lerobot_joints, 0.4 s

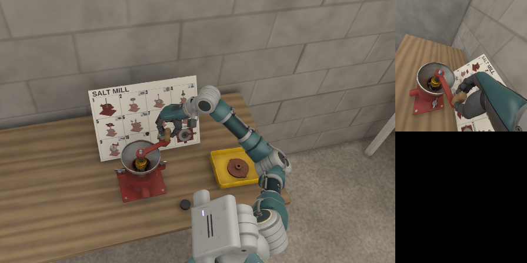R joints 47 49 -23 99 76 -84 -3, 565 -217 1014, -4 14 -99, 82 57 5, 17, tips 15 30 124, 24 61 125, 5 62 125, -10 43 56, -22 42 51. Torso joints 676. Base. Camera -87 302 2153, 42 -43 -80, -61 -78 10
{"j1.pos": 47.4, "j2.pos": 49.5, "j3.pos": -23.1, "j4.pos": 99.4, "j5.pos": 76.4, "j6.pos": -83.7, "j7.pos": -2.8, "grip.pos": 17, "thumb_x.pos": 14.7, "thumb_y.pos": 30.1, "thumb_z.pos": 124.3, "index_x.pos": 23.7, "index_y.pos": 61.3, "index_z.pos": 125.3, "middle_x.pos": 5.5, "middle_y.pos": 62.2, "middle_z.pos": 125.2, "ring_x.pos": -10.3, "ring_y.pos": 42.9, "ring_z.pos": 55.6, "little_x.pos": -22.0, "little_y.pos": 41.7, "little_z.pos": 50.6, "t1.pos": 675.8, "forward.pos": 0.0, "left.pos": 0.0, "turn_left.pos": 0.0}

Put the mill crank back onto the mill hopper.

{"j1.pos": 47.5, "j2.pos": 49.4, "j3.pos": -23.1, "j4.pos": 99.2, "j5.pos": 76.4, "j6.pos": -83.7, "j7.pos": -2.9, "grip.pos": 21, "thumb_x.pos": 14.6, "thumb_y.pos": 27.6, "thumb_z.pos": 124.7, "index_x.pos": 23.9, "index_y.pos": 63.5, "index_z.pos": 125.3, "middle_x.pos": 5.4, "middle_y.pos": 64.4, "middle_z.pos": 125.4, "ring_x.pos": -10.7, "ring_y.pos": 42.4, "ring_z.pos": 56.0, "little_x.pos": -21.6, "little_y.pos": 41.7, "little_z.pos": 50.7, "t1.pos": 675.8, "forward.pos": 0.1, "left.pos": 0.0, "turn_left.pos": 0.0}
